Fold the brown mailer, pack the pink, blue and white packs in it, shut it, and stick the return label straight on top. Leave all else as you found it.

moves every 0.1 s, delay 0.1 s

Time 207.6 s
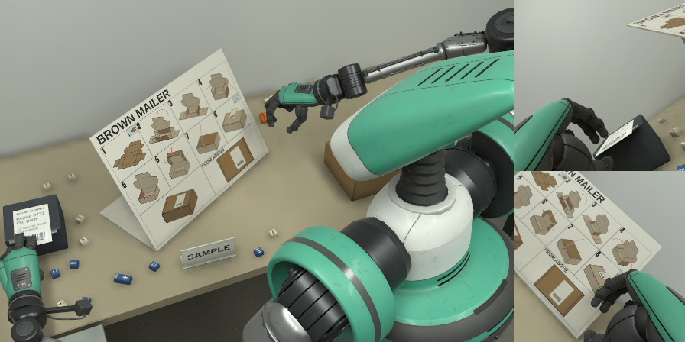C545 R511737530474596510410472535030t515524624i524569625m506570625r490540566l478539560e624666513 L379753447473557578518582446023t514472624i524434625m506434625r490460566l479461560e470740366

L494503520
L496500512
hold
hold
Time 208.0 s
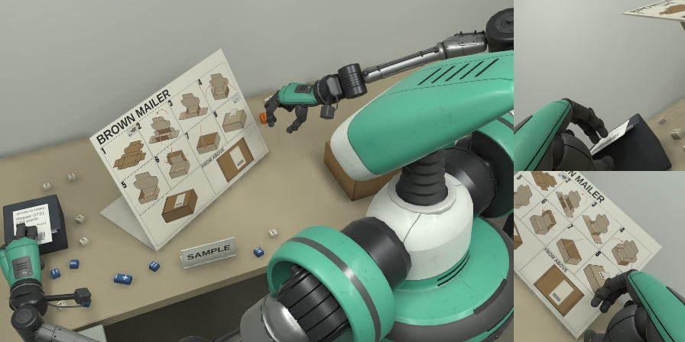C545 R511737530474596510410472535030t515524624i524569625m506570625r490540566l478539560e624666513 L377754454473557578518582446023t514472624i524434625m506434625r490460566l479461560e467739371

Lt501497500i500501500m500502500
Lt501495500i500504500m500504500
Lt500495500m500504500
Lt500496500i500504500m500504500
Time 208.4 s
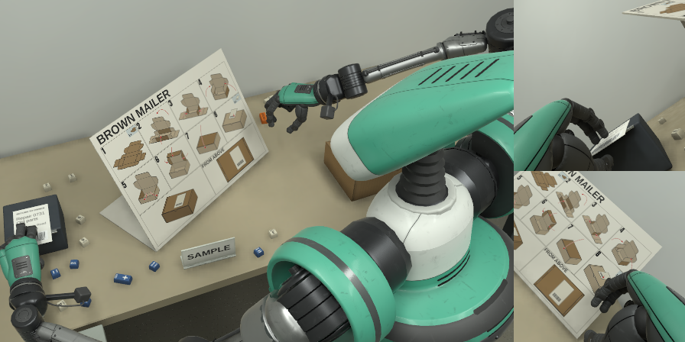C545 R511737530474596510410472535030t515524624i524569625m506570625r490540566l478539560e624666513 L377754454473557577519582446017t515469624i524436625m506436625r490460566l479461560e467739371

Lt500496500i500504500m500504500
Lt500496500i500504500m500504500
Lt500496500i500504500m500504500
Lt500496500i500504500m500504500
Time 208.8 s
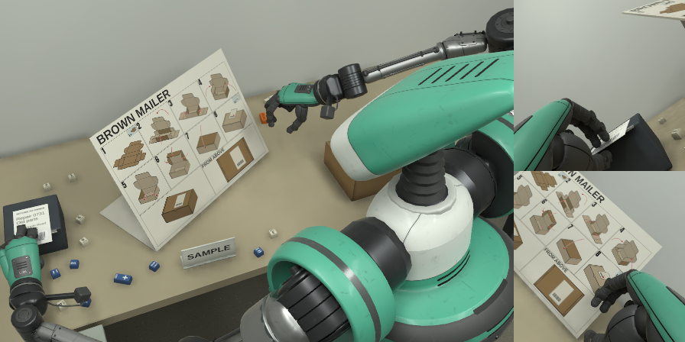C545 R511737530474596510410472535030t515524624i524569625m506570625r490540566l478539560e624666513 L377754453473557577519582446008t515464624i524441625m506441625r490460566l479461560e467739371

Lt500496500i500504500m500499500
Lt500495500i500501500m500499500
Lt500497500m500501500
Lt501492497i499505498m500505498r500500499l500500499
